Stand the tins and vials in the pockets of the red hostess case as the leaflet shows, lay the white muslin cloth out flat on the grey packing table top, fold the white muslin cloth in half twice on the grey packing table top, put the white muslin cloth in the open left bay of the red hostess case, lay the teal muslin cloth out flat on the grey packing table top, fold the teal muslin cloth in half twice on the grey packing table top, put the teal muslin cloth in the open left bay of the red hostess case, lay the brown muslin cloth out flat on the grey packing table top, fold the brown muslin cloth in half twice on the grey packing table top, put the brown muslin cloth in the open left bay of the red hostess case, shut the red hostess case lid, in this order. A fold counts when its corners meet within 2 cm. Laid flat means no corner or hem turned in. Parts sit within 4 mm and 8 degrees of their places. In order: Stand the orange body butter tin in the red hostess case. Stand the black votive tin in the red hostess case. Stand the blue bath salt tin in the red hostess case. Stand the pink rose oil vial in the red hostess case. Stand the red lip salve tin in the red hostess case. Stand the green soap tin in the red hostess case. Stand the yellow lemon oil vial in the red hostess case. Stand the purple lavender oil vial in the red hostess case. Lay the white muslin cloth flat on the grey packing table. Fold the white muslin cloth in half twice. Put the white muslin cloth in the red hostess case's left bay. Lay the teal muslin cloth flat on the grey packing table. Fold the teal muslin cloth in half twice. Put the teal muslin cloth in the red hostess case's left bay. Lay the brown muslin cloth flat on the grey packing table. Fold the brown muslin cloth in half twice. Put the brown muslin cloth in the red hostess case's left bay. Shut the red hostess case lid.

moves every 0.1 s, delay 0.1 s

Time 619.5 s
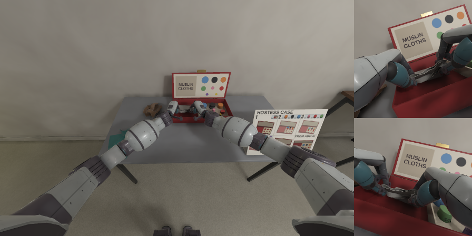C548 R536672428460579546500450587000t521546655i524568656m509555579e627613295 L510671428531582548500550413000t519454655i525434655m509445582e415634294 E500548

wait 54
R500501501 L500501501
R500502502499500500500 L500502502499500500500
R500502502498500500500 L499502503498500500500
R500502503498500500500 L499502503498500500500
R500502504498500500500 L500503503498500500500
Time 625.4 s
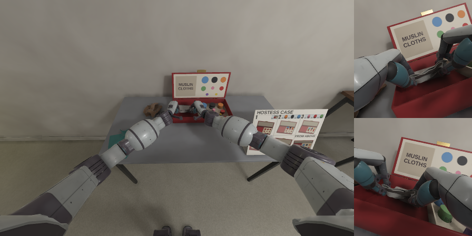C548 R535673429460580544500452587000t521546655i524568656m509555579e627612296 L510672429531583546500549413000t519454655i525434655m509445582e415633295 E500548

R500503504497500500500 L500503503497500500500
R501502504 L500502504497500500500
R501502504498500500500 L500502504
R500503503497500500500 L500503503498500501500
